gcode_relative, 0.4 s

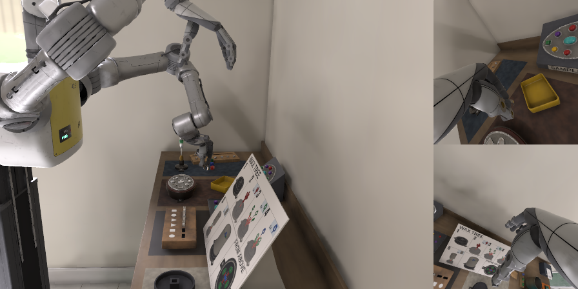R 557 -153 1358, 0 0 -100, 100 0 0, 104, tips 9 -10 133, 25 112 135, 7 113 135, -11 113 131. L 526 340 899, 8 8 -99, -39 -91 -11, 0, tips 18 -41 122, 19 -59 124, 7 -47 76, -11 -44 68. Base. Camera 642 -1147 1468, -5 95 -31, 100 6 2

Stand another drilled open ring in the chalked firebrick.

T1 G91 G1 X0.0 Y-0.3 Z0.0
T2 G91 G1 X-0.9 Y-94.3 Z0.7 A-0.3 B-0.5 C-12.7 S0.0
